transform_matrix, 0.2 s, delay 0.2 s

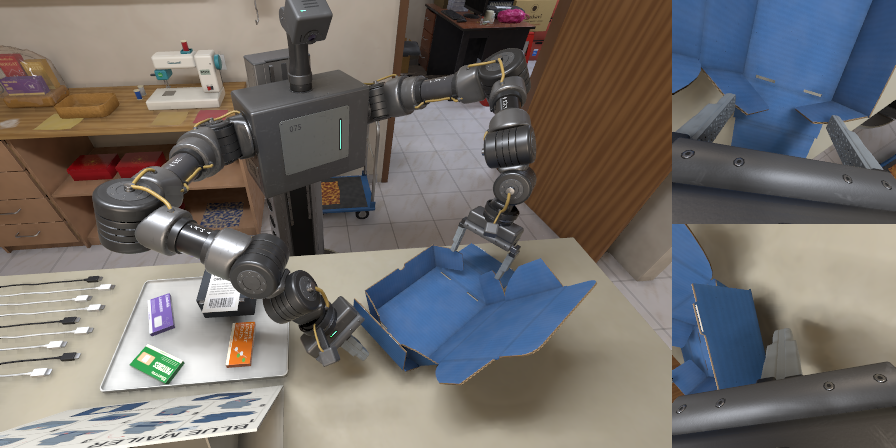R 662 -184 913, 36 48 -80, 12 -88 -47, 0. L 614 183 933, 5 -20 -98, -98 -20 -1, 110. Base. Camera 905 -375 1544, -64 36 -68, 50 87 -1
right matrix: 0.926 0.120 0.359 0.662 -0.071 -0.877 0.475 -0.184 0.372 -0.465 -0.803 0.913; gripper: 0.000
left matrix: 0.197 -0.979 0.050 0.614 -0.959 -0.203 -0.200 0.183 0.206 -0.008 -0.979 0.933; gripper: 0.110
base: 0.000 0.000 0.000

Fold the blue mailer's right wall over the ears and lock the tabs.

right matrix: 0.926 0.120 0.359 0.658 -0.071 -0.877 0.475 -0.140 0.372 -0.466 -0.803 0.925; gripper: 0.021
left matrix: 0.211 -0.976 0.045 0.609 -0.955 -0.216 -0.205 0.182 0.210 0.000 -0.978 0.929; gripper: 0.089
